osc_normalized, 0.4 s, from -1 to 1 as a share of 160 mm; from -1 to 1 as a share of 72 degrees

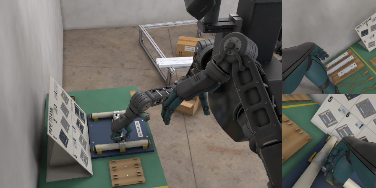R 426 -202 796, -1 0 -100, 99 15 -1, 0, tips 17 35 105, 19 55 108, 7 44 71, -10 40 63. L 293 246 1296, 0 0 -100, -100 0 0, 96, tips 15 12 123, 21 -106 124, 4 -106 125, -13 -107 122. Base. Camera 544 908 1848, -15 -80 -58, -99 17 2

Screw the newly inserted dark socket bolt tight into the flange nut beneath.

[-0.015, -0.013, -0.002, -0.004, -0.007, -0.697, 1.00, -0.004, 0.009, -0.002, 0.002, -0.012, -0.005, 0.001, 0.001, -0.017, 0.000, 0.007, -0.005, 0.000, 0.000, 0.000, 0.000, 0.000, 0.000, -1.00, 0.000, 0.000, 0.000, 0.000, 0.000, 0.000, 0.000, 0.000, 0.000, 0.000, 0.000, 0.000, 0.000, 0.000, 0.000]
